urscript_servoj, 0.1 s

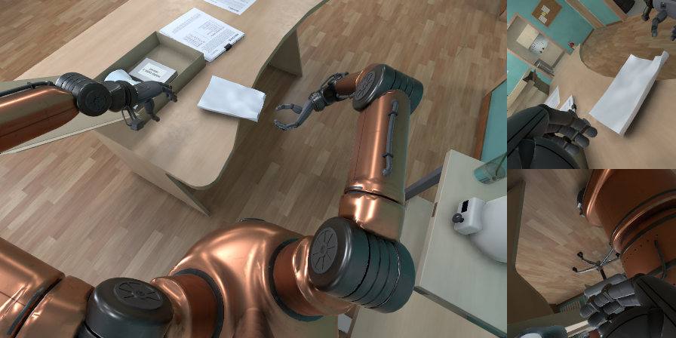R joints 31 68 -2 61 -144 -87 -79, 516 -232 767, 43 90 -6, -76 32 -57, 29, tips 13 18 104, 18 60 106, 4 60 105, -10 61 102. L joints 47 50 60 108 -67 22 -5, 535 106 884, 13 -12 -98, -66 73 -18, 60, tips 12 -3 104, 18 -76 105, 3 -75 105, -11 -76 102. Torso joints 33. Camera 40 -16 1401, 43 -12 -90, -26 -97 0
servoj([0.5416, 1.1896, -0.0404, 1.0633, -2.5206, -1.5251, -1.3749]) # right
rq_move(162) # right
set_thumb([0.013, 0.018, 0.104]) # right
set_index([0.018, 0.060, 0.106]) # right
set_middle([0.004, 0.060, 0.105]) # right
set_ring([-0.010, 0.061, 0.102]) # right
servoj([0.8117, 0.8782, 1.0436, 1.8766, -1.1740, 0.3892, -0.0795]) # left
rq_move(65) # left
set_thumb([0.012, -0.003, 0.104]) # left
set_index([0.018, -0.076, 0.105]) # left
set_middle([0.003, -0.075, 0.105]) # left
set_ring([-0.011, -0.076, 0.102]) # left
set_torso([0.033])

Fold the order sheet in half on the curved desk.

servoj([0.4898, 1.1662, -0.0884, 1.0864, -2.4965, -1.3768, -1.7267]) # right
servoj([0.8123, 0.8824, 1.0474, 1.8723, -1.1707, 0.3947, -0.0858]) # left
rq_move(66) # left
set_thumb([0.012, -0.002, 0.104]) # left
set_middle([0.003, -0.076, 0.105]) # left
